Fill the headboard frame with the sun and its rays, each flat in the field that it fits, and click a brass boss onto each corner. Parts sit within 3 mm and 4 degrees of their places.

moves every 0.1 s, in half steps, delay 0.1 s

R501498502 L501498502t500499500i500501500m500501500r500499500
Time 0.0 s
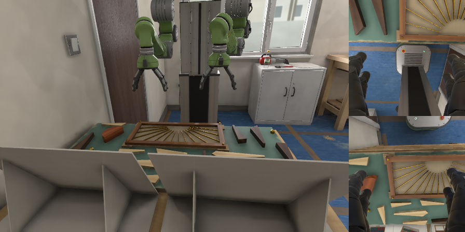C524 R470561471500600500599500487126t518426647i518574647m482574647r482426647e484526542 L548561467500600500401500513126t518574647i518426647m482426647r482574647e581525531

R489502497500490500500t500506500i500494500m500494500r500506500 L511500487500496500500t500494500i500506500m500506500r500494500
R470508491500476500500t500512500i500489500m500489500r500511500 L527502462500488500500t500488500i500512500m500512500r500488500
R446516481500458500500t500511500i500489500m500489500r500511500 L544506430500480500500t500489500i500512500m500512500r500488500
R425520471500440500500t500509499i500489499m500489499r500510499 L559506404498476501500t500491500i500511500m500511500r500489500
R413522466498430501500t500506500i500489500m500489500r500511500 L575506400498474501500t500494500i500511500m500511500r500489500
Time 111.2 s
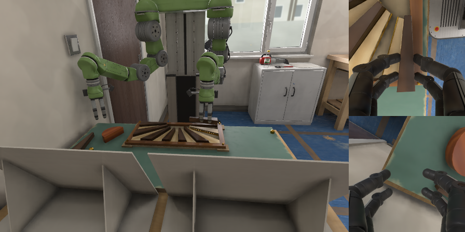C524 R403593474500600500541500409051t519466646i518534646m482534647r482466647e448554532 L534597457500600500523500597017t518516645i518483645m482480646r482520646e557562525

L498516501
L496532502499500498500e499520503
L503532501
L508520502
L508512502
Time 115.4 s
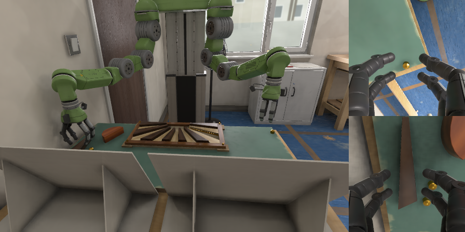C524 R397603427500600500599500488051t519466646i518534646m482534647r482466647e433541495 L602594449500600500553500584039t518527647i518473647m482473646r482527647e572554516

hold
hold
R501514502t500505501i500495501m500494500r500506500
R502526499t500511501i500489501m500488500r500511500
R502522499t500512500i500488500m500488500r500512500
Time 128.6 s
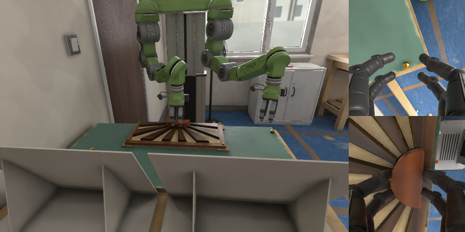C524 R500600458499600500513500599045t518470647i518531647m482531646r482470646e473554528 L602593449500600500553500585039t518527647i518473647m482473646r482527647e572555516

hold
hold
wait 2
R499500503
hold
R497500504
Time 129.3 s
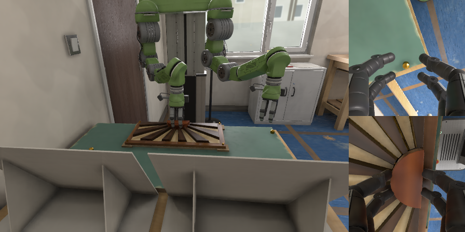C524 R501601458499600500513500599045t518470647i518531647m482531646r482470646e473554528 L602593449500600500553500585039t518527647i518473647m482473646r482527647e572555516

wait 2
R499500503
Lt500501500
Lt500507502i500493502m500493502r500507502
Lt500522504i500478504m500478504r500522504
Lt500537502i500463502m500463502r500537502
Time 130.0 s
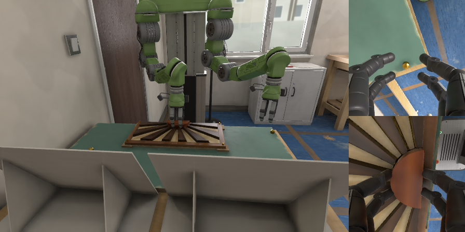C524 R500601458499600500513500599045t518470647i518531647m482531646r482470646e473555528 L602593449500600500553500585042t518529647i518471647m482471647r482529647e572555516

Lt500536498i500462498m500462498r500538498
Li500473496m500473496r500527496
Lt500513497m500487497
hold
Lr500501499
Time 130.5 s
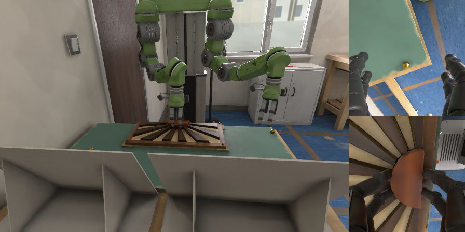C524 R500601458499600500513500599045t518470647i518531647m482531646r482470646e473555528 L602593449500600500553500585126t518572647i518427647m482427647r482573647e572555516

Lt501500500
R499502503t500511497i500484496m500485496r500514497 L495500498t500494500i500504500m500504500r500496500
Rt500502500i500497500m500497500r500502500 L484500488500496500500t500488500i500510500m500510500r500490500e498494492
Rt500499500i500501500m500501500r500499500 L469500473500492500500t500488500i500511500m500511500r500489500e498490483
R498504501t500499500i500501500m500501500r500499500 L457502460500488500500t500491499i500510499m500510499r500490499e494488476
